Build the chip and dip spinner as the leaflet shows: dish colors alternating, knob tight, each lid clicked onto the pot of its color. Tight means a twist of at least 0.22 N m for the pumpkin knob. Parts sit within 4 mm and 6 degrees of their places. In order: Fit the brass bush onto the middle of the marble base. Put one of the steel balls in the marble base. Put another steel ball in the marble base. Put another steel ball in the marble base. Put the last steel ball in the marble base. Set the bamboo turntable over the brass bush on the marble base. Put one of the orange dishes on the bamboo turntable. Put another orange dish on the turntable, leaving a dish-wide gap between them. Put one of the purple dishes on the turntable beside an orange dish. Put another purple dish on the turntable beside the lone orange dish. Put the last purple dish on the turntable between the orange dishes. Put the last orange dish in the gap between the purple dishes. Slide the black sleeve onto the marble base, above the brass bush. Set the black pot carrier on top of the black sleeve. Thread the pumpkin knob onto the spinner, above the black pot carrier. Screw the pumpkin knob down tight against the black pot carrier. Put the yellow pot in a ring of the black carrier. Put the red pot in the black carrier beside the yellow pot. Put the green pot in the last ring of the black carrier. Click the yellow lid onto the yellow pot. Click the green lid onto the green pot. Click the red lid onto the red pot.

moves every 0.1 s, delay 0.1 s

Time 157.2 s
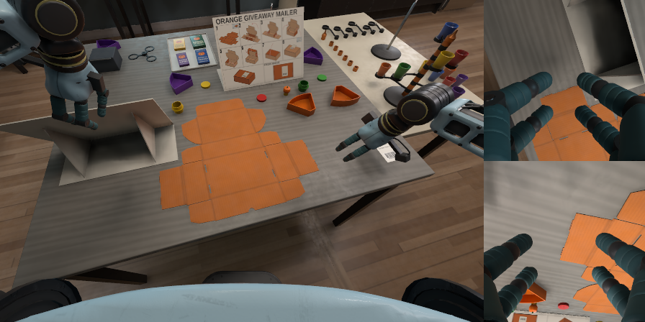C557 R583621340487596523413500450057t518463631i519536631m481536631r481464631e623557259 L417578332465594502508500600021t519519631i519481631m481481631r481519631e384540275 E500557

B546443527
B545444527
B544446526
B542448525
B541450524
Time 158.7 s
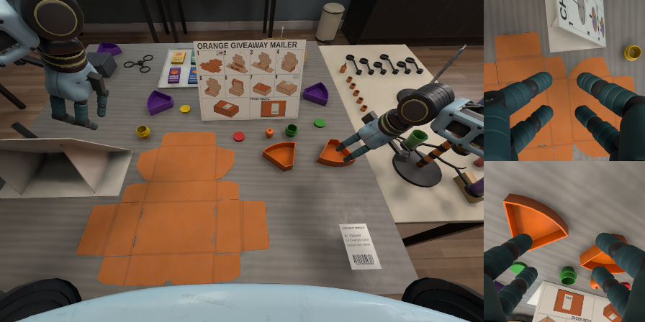C557 R583621340487596523413500450057t518463631i519536631m481536631r481464631e623557259 L417578331465594502508500600021t519519631i519481631m481481631r481519631e384540274 E500557

B513483508
B510486506
B508490504
B505494503
hold
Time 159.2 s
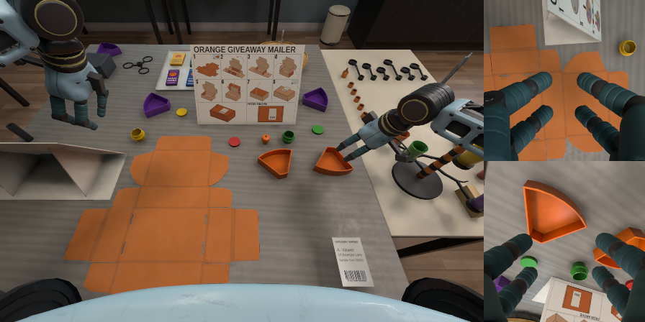C557 R583621340487596523413500450057t518463631i519536631m481536631r481464631e623557259 L417578331465594502508500600021t519519631i519481631m481481631r481519631e384540275 E500557

hold
hold
hold
hold
R500500500500501500500t500501500i500499500m500499500r500501500
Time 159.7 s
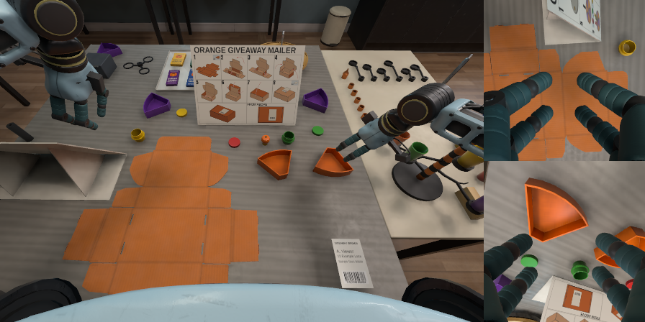C557 R583620340487596523413500450057t518463631i519536631m481536631r481464631e624557260 L417578332466594502508500600021t519519631i519481631m481481631r481519631e385540275 E500557

R500502499499509500500t500512500i500488500m500488500r500512500
R499505498498518499500
R499509498497529499500t500512500i500488500m500488500r500512500
R498511499496536498500t500503500i500495499m500494499r500506499
R498513500495542499500t500514496i500479493m500478493r500522493
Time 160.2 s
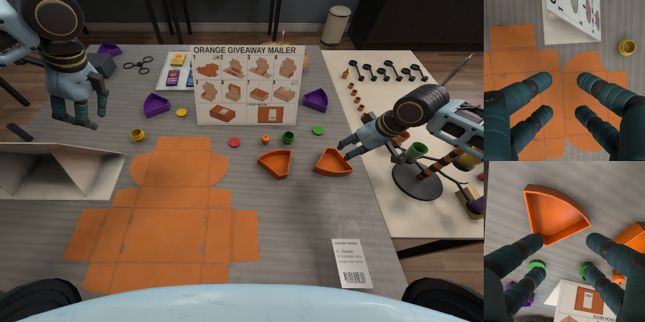C557 R583622340491597523407500464035t518475631i519526631m481526632r481474631e623557260 L417578332466594502508500600021t519519631i519481631m481481631r481519631e384540275 E500557

R498513500495545499500t500504499i500494498m500493498r500507498
R499514499495546500500t500516495i500477492m500477491r500523491
R499514499495547501500t500497502i500505503m500505503r500495503
R499514499495547502500i500507503m500508503r500492503
R499514499495547502500
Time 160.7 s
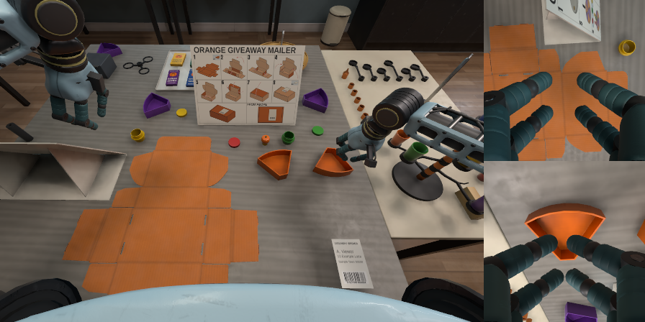C557 R583628340504598517403500523005t518488628i519508626m481508626r481493626e620561266 L417578332466594502508500600021t519519631i519481631m481481631r481519631e384540275 E500557

R499514499495547503500e490507515
R499514499495547503500
R500514499496547504500
R500514500497547504500
R500514499498547505500
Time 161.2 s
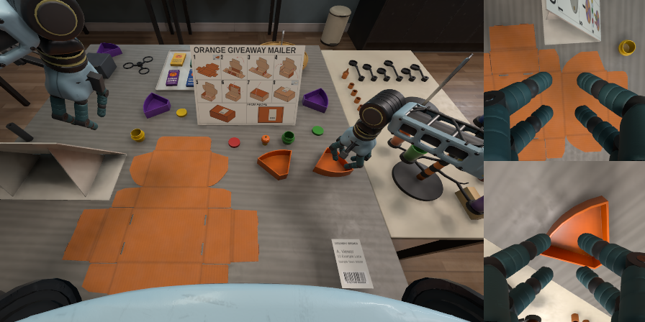C557 R583634340507600506437500577023t518480631i519520631m481520631r481481631e616565271 L417578332466594502508500600021t519519631i519481631m481481631r481519631e384540275 E500557

R500515499498546505500
R500515499499545505500
R500516499500541505500
R500521498500531503500
R500525498500519502500
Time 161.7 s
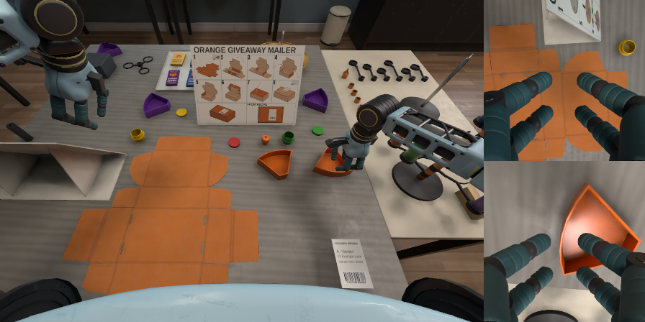C557 R583640340502600500494500600024t518480631i519520631m481520631r481481631e614568273 L417578332466594502508500600021t519519631i519481631m481481631r481519631e384540275 E500557

R500521499
R500513499
hold
hold
hold
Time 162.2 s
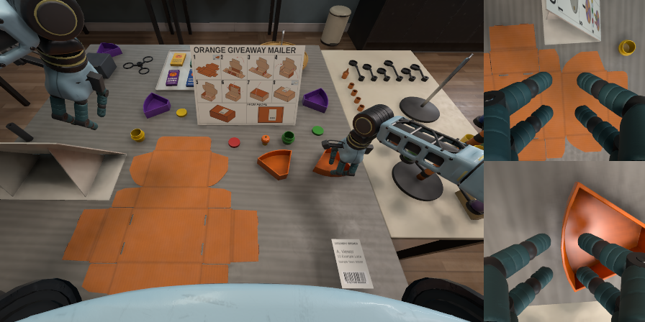C557 R583647340500600500511500599024t518480631i519520631m481520631r481480631e613571273 L417578332466594502508500600021t519519631i519481631m481481631r481519631e384540275 E500557

R500508498501500500500
R501517497
R501525497
R501526498
R500519499
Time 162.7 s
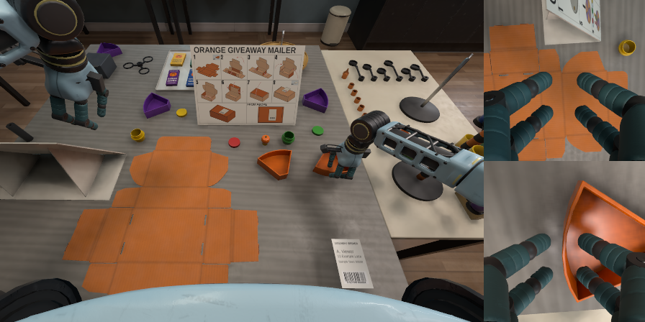C557 R583652340500600500511500599024t518480631i519520631m481520631r481480631e612573273 L417578332466594502508500600021t519519631i519481631m481481631r481519631e384540275 E500557

hold
hold
hold
hold
Rt500505500i500496500m500495500r500504500 Lt500501500i500499500m500499500r500501500
R500499499
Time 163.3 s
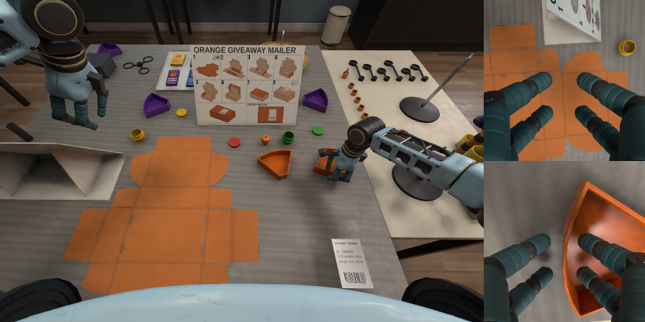C557 R583656340500600500511500599024t518480631i519520631m481520631r481480631e611575273 L417578332466594502508500600021t519519631i519481631m481481631r481519631e384540275 E500557

Rt500505500r500504500
Rt500505500i500496500m500495500r500504500 Lr500501500
Rt500505500i500496500m500495500r500504500
Rt500505500r500504500
Rt500505500i500496500m500495500r500504500
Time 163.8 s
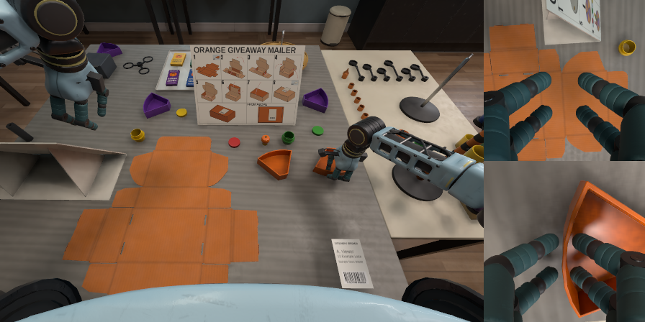C557 R583656339500600500511500599010t518488631i519514631m481513631r481486631e611575273 L417578332466594502508500600023t519520631i519480631m481480631r481520631e384540275 E500557

Rt500505500i500496500m500495500r500504500
Rt500505500m500495500r500504500
Rt500501500i500496500m500501500r500504500
Rt500499500i500499501m500501500r500504501
Rt500506497i500493497m500491496r500507497
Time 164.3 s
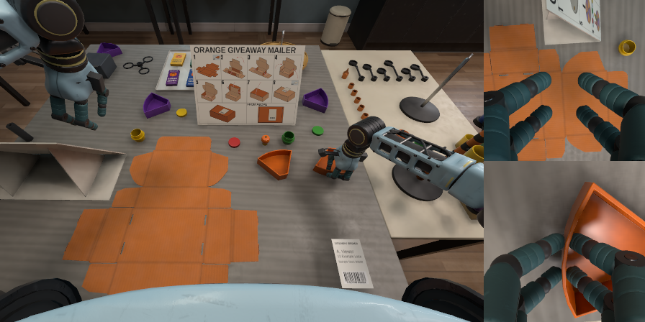C557 R583656340500600500511500599002t518493631i519511631m481509631r481491631e611575273 L417578332466594502508500600023t519520631i519480631m481480631r481520631e384540275 E500557

Rt500519490i500474485m500472484r500525485
Rt500529481i500461470m500459469r500538469
Rt500530478i500458464m500457462r500541463
Rr500540464
hold
Rm500459463
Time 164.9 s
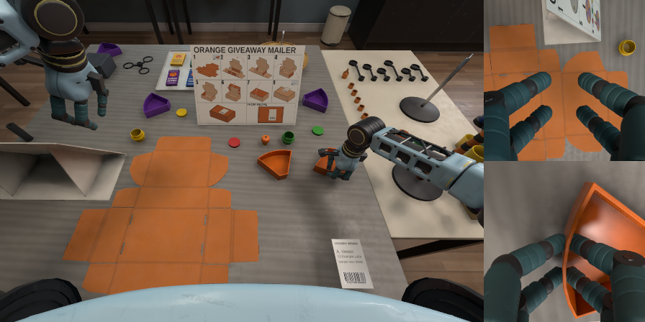C557 R583656339500600500511500599000t519496630i519509630m481506630r481494630e611575273 L417578332466594502508500600023t519520631i519480631m481480631r481520631e384540275 E500557

R500497499 L500502500500499500500
R500487499e503492500 L501513506500493498500e504499504
R500474499 L502528513500485495500e506501509
R500458498 L504546522501476492500e510507515
R500446495 L505560529502470490500
R503435486 L506569533503465488500
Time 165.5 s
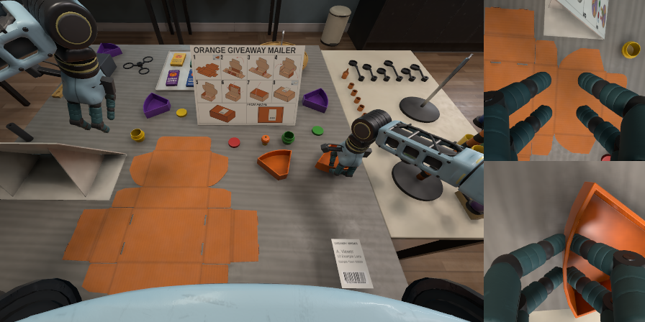C557 R583648339500600501511499599000t519496630i519509630m481507630r481494630e613571272 L418587336471596497491501600023t519520631i519480631m481480631r481520631e386540277 E500557

R506429477500500501500 L506573535505463488500
R508425469 L506574535506462488500
R509424466 L506574535508462489500
R509424465 L506573534509463490500
R509425465 L505569532509465491500
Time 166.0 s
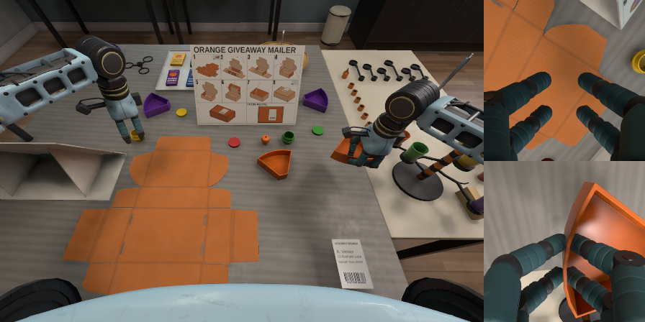C557 R585620330500600502511498599000t519496630i519509630m481507630r481494630e622560263 L421616350489599491444501583023t519520631i519480631m481480631r481520631e393550286 E500557

R509425465 L504559527509470493500
R509425465 L503546521508476494500
R508427466 L502529513506484497500
R508431468 L501515506
R506442473t500528480m500458462r500539465
